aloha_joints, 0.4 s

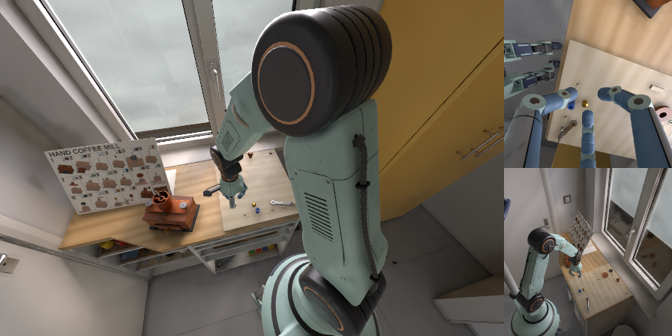R joints -10 18 126 -1 32 37, 373 70 138, -1 1 -100, 90 -44 -1, 34, tips 0 -25 147, 21 12 146, -22 12 146. Torso joints 314. Base. Camera 37 173 733, 57 -31 -76, -48 -88 0
[-0.179, 0.313, 2.197, -0.013, 0.561, 0.650, 0.24, 0.000, -0.025, 0.147, 0.021, 0.012, 0.146, -0.022, 0.012, 0.146, 0.314, 0.000, 0.000, 0.000]

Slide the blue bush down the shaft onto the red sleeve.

[0.002, 0.382, 2.350, 0.000, 0.338, 0.458, 0.24, 0.000, -0.025, 0.146, 0.022, 0.012, 0.146, -0.022, 0.012, 0.146, 0.314, 0.000, 0.000, 0.000]
